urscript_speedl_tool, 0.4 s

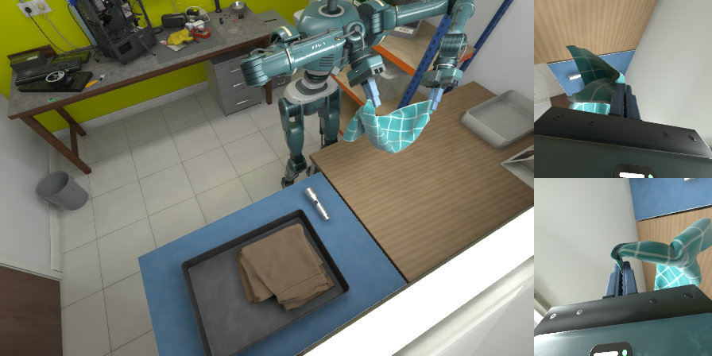R 306 527 604, 34 61 -71, -27 79 55, 3. L 558 631 692, -22 68 -70, 42 -58 -69, 2. Base. Camera 1021, -4 84 54, 100 4 0

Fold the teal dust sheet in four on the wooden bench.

speedl(in_tool([-0.036, 0.086, 0.052, -0.13, 0.00, 0.01]), a=5) # right
rq_move(250) # right
speedl(in_tool([-0.054, 0.091, -0.122, -0.20, 0.39, 0.23]), a=5) # left
rq_move(254) # left
set_base([0.000, 0.000, 0.000])
